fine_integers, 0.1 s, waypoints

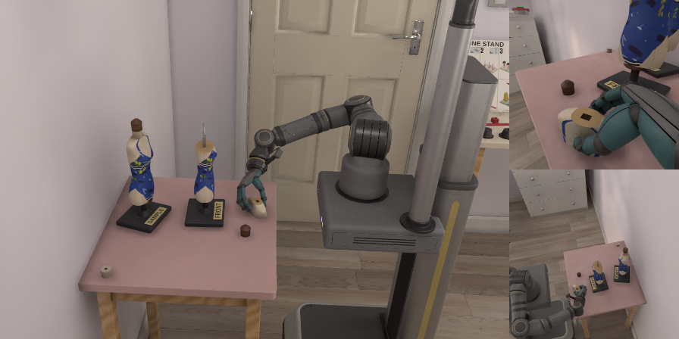R 359 -18 760, -36 61 -71, 86 51 0, 35, tips 13 13 104, 20 60 105, 6 61 105. Base. Camera 343 1286 1627, 1 -87 -50, -100 -3 3
35886,-1792,76022,-11935,-20999,-4969,3522,1308,1298,10436,1997,6022,10523,561,6139,10502,0,0,0

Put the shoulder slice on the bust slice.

37924,-3687,85902,-12108,-20919,-5023,2102,1408,3398,10036,1897,4922,10323,459,5222,10249,0,-6,0
